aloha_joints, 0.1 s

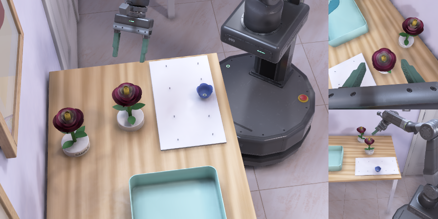R joints 15 32 61 23 54 141, 704 -158 268, 61 16 -78, 27 -96 1, 76. Torso joints 366. Camera 1585 596 1477, -50 -36 -79, -54 84 -4
[0.254, 0.556, 1.071, 0.396, 0.938, 2.468, 0.69, 0.366]

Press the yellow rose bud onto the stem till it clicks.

[0.253, 0.556, 1.071, 0.395, 0.939, 2.469, 0.72, 0.366]
